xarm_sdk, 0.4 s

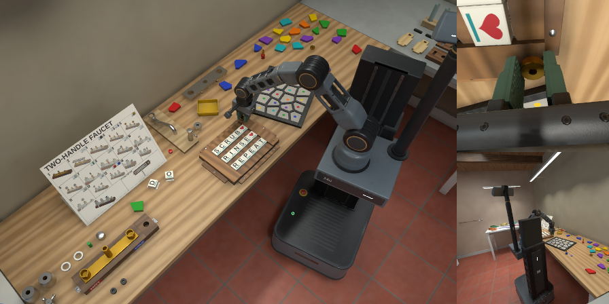R 58 -506 44, 0 -1 -100, -12 -99 0, 25. Base. Camera 1100 3 1419, -50 -28 -82, -48 88 -1
arm.set_servo_cartesian([58.0, -505.6, 44.0, 179.7, -0.2, -6.9])
arm.set_gripper_position(224)
base.move(0.0, 0.0, 0.0)

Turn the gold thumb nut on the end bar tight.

arm.set_servo_cartesian([57.9, -505.7, 43.9, 180.3, -0.5, -63.4])
arm.set_gripper_position(112)
